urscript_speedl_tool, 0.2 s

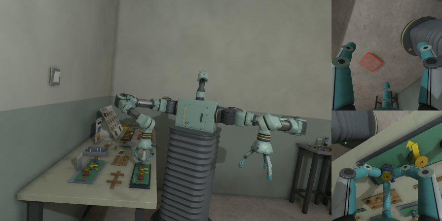R -87 442 1069, 0 100 0, -81 0 -59, 30, tips 0 -23 132, 20 11 132, -20 12 133. L 503 338 880, 0 100 0, -92 0 38, 142, tips 0 82 147, 71 -41 147, -71 -41 147. Base. Camera 488, 1 11 99, 99 -11 0

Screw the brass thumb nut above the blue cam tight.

speedl(in_tool([0.000, 0.000, 0.000, 0.00, 0.01, -2.09]), a=5) # right
rq_move(201) # right
set_thumb([0.000, 0.000, 0.000]) # right
set_index([0.000, 0.000, 0.000]) # right
set_middle([0.000, 0.000, 0.000]) # right
speedl(in_tool([0.000, 0.000, 0.000, 0.00, 0.00, 0.00]), a=5) # left
rq_move(0) # left
set_thumb([0.000, 0.000, 0.000]) # left
set_index([0.000, 0.000, 0.000]) # left
set_middle([0.000, 0.000, 0.000]) # left
set_base([0.000, 0.000, 0.00])
